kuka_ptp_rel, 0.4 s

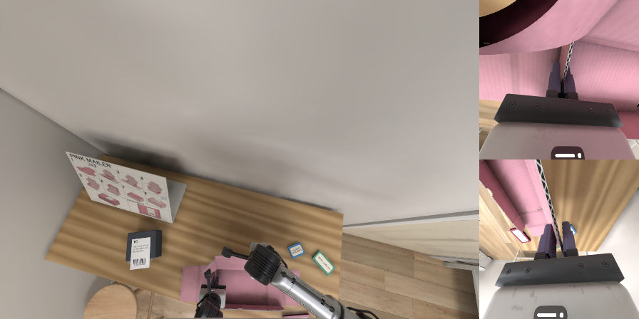R joints -14 18 -54 127 -1 -104 -32, 151 -58 231, -1 0 -100, 100 -4 -1, 14. L joints -48 -6 -15 88 -42 -23 37, 40 100 28, 40 -2 -92, -4 -100 0, 3. Torso joints 734. Base. Head 0 69. Camera 216 0 978, 36 0 -93, 0 -100 0

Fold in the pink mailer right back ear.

R: PTP_REL {A1 -6.77, A2 10.19, A3 10.88, A4 5.45, A5 8.46, A6 7.46, A7 2.13}
L: PTP_REL {A1 -0.03, A2 0.09, A3 -0.03, A4 0.09, A5 0.07, A6 -0.06, A7 -0.01}
L: GRIP(0.0)
